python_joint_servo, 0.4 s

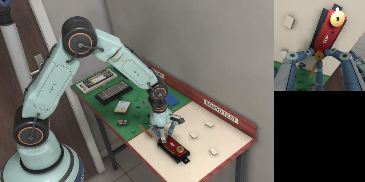R joints -9 29 112 -2 31 169, 436 71 53, 0 0 -100, -93 -37 0, 33, tips 0 -25 147, 20 13 146, -21 13 146. Torso joints 281. Base. Camera 400 -815 959, -3 81 -59, 98 -9 -18
arm.servo_j([-0.155, 0.514, 1.957, -0.042, 0.542, 2.952])
arm.gripper.move(0.033)
arm.move_thumb(0.000, -0.025, 0.147)
arm.move_index(0.020, 0.013, 0.146)
arm.move_middle(-0.021, 0.013, 0.146)
torso.move(0.281)
base.move(0.000, 0.000, 0.000)

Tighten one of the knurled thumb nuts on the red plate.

arm.servo_j([-0.155, 0.510, 1.957, -0.042, 0.546, 2.849])
arm.gripper.move(0.037)
arm.move_thumb(0.000, -0.027, 0.147)
arm.move_index(0.023, 0.013, 0.146)
arm.move_middle(-0.023, 0.014, 0.147)
